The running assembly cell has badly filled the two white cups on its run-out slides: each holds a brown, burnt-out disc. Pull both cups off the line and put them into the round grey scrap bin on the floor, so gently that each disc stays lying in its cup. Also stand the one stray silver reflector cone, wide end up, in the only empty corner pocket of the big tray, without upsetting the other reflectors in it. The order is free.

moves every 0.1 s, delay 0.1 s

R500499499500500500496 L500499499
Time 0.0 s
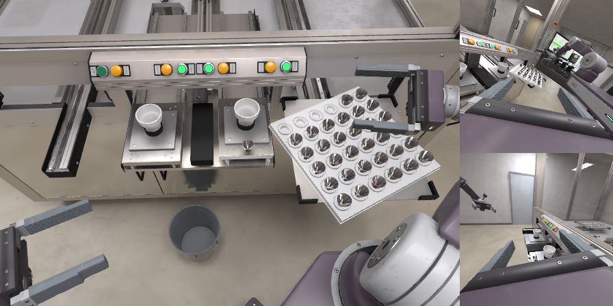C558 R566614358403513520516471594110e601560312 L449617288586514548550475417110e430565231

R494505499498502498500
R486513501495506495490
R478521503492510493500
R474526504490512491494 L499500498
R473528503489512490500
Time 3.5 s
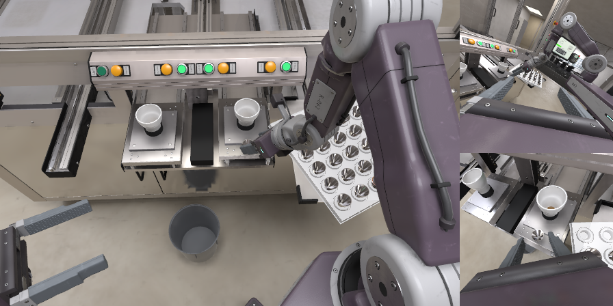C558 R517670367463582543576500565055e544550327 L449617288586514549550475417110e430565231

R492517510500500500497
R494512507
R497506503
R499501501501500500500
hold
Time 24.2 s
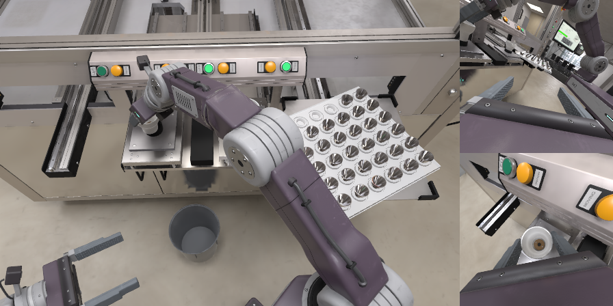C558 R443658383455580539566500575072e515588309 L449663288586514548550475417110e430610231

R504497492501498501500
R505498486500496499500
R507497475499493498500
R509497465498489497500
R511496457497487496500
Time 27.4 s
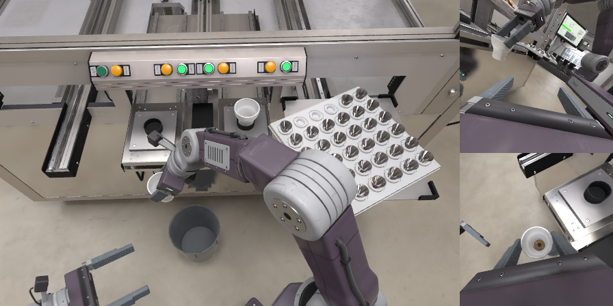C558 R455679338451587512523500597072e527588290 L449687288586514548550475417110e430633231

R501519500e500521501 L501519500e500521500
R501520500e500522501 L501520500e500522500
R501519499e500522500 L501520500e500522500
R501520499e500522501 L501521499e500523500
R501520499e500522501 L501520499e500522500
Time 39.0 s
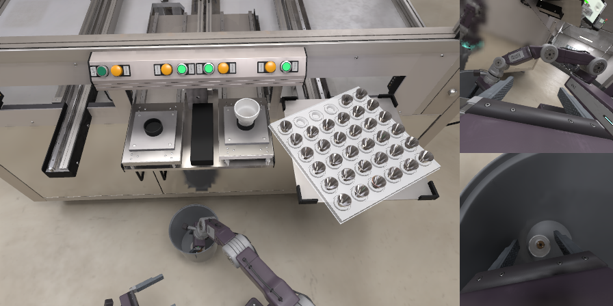C558 R454870354464593497492500600085e509766318 L449783288586514548550475417110e430731231

R500483500e500485500 L501484499e499485500
R501484500e501486499 L500485500e499486501
R501480500e501482500 L500481500e499483501
R500479499e500481500 L500479500e500481500
R500481499e500483499 L501480499e500482500
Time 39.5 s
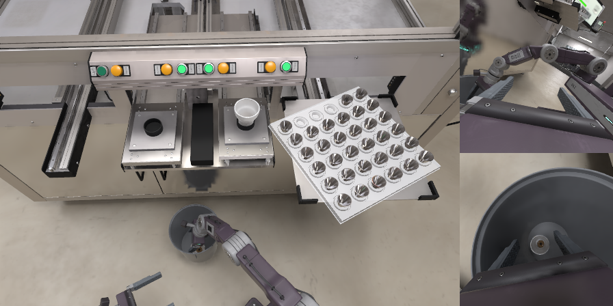C558 R454861354464593497492500600085e509757318 L449774288586514548550475417110e430722231

R501481499e500483500 L501481499e500482500
R501480500e500482500 L500480500e500482500
R500480500e500483500 L500481500e499483500
R500481500e500483499 L501481499e500483500
R500482499e500483500 L501482499e500483500
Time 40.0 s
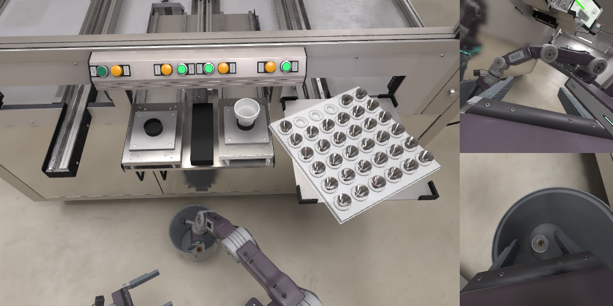C558 R454851354464593497492500600085e509747318 L449764288586514549550475417110e430712231

R501482499e500484500 L500483500e499485500
R501481499e501484499 L500482500e499483501
R501479500e501481499 L501479499e499480501
R500477500e500479500 L501477499e500478500
R500477500e500479500 L500478500e500480500
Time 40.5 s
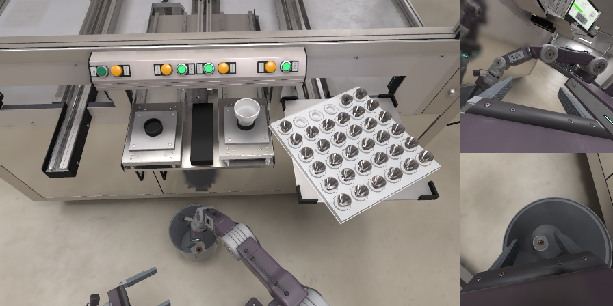C558 R454842353464593497492500600085e509737318 L449754288586514548550475417110e430702231

R500479499e500482500 L500480500e500482501
R501480499e500481500 L501479500e500481500
R501481499e500482500 L501480499e500482500
R500481500e500483500 L501481499e499483501
R500482500e501485499 L500483499e499484500
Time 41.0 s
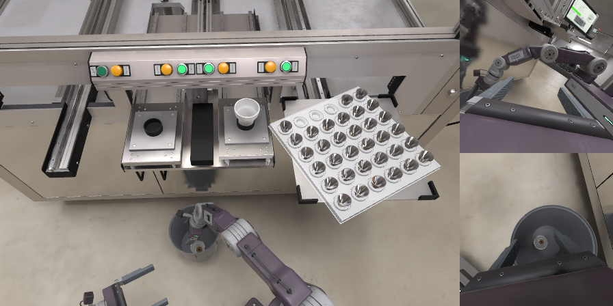C558 R454831354464593497492500600085e509726318 L449743288586514549550475417110e430691231

R501480499e500483500 L500481500e499483500
R501479499e500481500 L501479500e500481501
R500479500e500481500 L501479499e500481500
R500482500e500484500 L501482499e499483501
R501482499e500484499 L500483499e499484500
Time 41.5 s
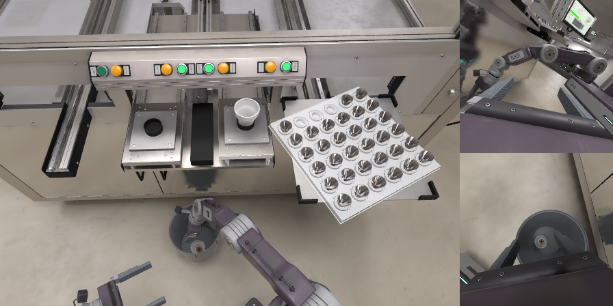C558 R454822354464593497492500600085e509716318 L449735288586514548550475417110e430681231

R501481499e501484499 L501482500e499483501
R500482500e501486498 L501482500e499483501
R500485500e501490498 L501485500e499486501
R501489499e501492499 L500489499e499490500
R501493499e501495499 L500493499
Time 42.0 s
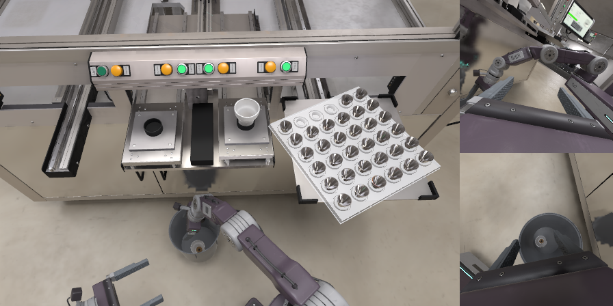C558 R454813354464593497492500600085e510709317 L449725288586514548550475417110e430673231

hold
hold
hold
hold
R502488497500501501500
R504477494500503501500
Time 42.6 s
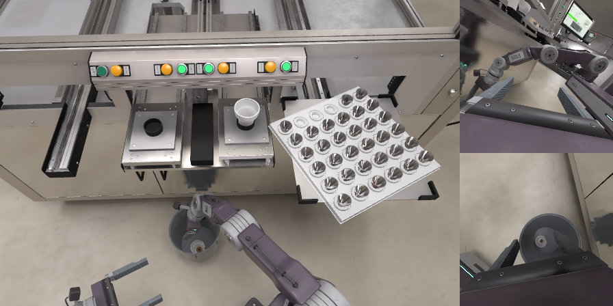C558 R454811354464593497492500600085e510707317 L449724288586514548550475417110e430671231

R507466491500505502500 L501499499
R509459488500506502500
R510454487500506502500
R510452486500506502500
R510452486500507502500
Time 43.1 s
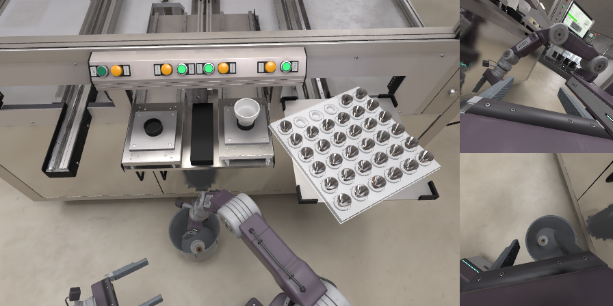C558 R457794349461592501501499600085e508680319 L449724288586514548550475417110e430671231

R510452485499507502500
R510452485499506502500
R510453486499506502500
R509456486499506502500
R508459487499506502500
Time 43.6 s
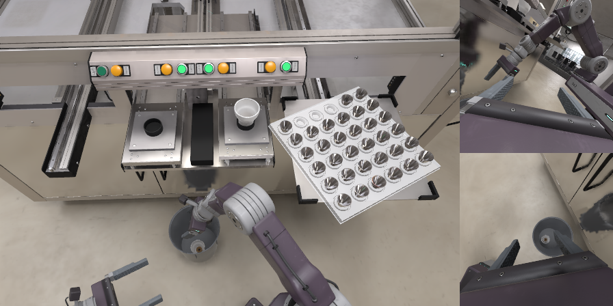C558 R462771343458590506513499599085e513653312 L449724288586514548550475417110e430671231

R507468490500504502500
R505478493500503501500
R502488496
hold
hold
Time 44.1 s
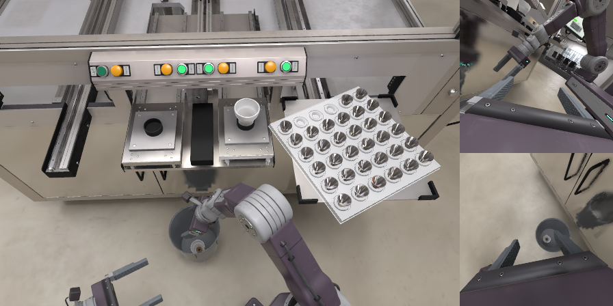C558 R465754339456589510521499598085e519641304 L449724288586514548550475417110e430671231

hold
hold
hold
R501498499 L501498500
R501497499 L501497500
hold
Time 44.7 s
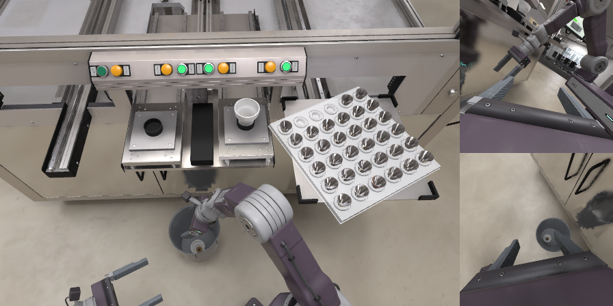C558 R465754338456589510521500598085e519641304 L449723288586514548550475417110e430671231

hold
hold
R504488499500501501500
R509475499500502501500
R514462498500503500500
R517454496500504500503
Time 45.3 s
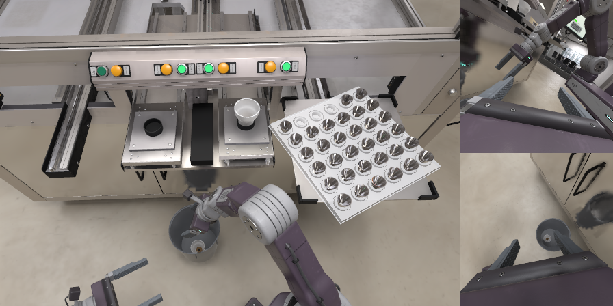C558 R466750338455589510522500598085e522637302 L449723288586514548550475417110e430671231

R518449496500504500500
R519448497500504500500
R519448497499504500500
R519447496499504500500
R519447497500504500500
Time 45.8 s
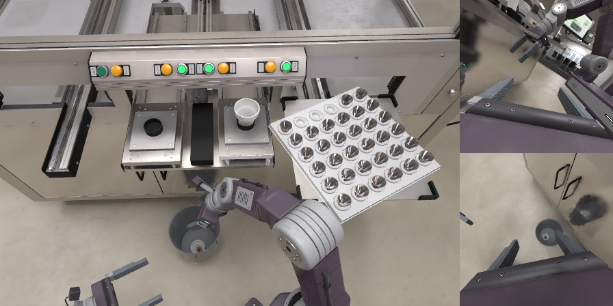C558 R475723337455588514529500596088e536623287 L449723288586514548550475417110e430671231

R519447497500504499500 L500499499
R519447497499504499500
R519447497499504500503
R519447497500504500500
R519447497500504500500
